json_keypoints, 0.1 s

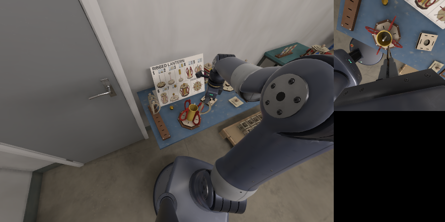R 449 108 236, -1 0 -100, 100 0 -1, 4. Base. Camera 7 179 717, 52 19 -83, 35 -94 0
{"arm": {"points": [450.1, 108.5, 356.1, 437.5, 108.2, 236.2, 461.0, 108.3, 236.0]}, "base": [0.0, 0.0, 0.000]}

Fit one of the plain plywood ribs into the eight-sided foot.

{"arm": {"points": [449.6, 108.6, 313.5, 439.1, 108.6, 193.6, 459.1, 108.6, 193.5]}, "base": [0.0, -0.1, 0.000]}
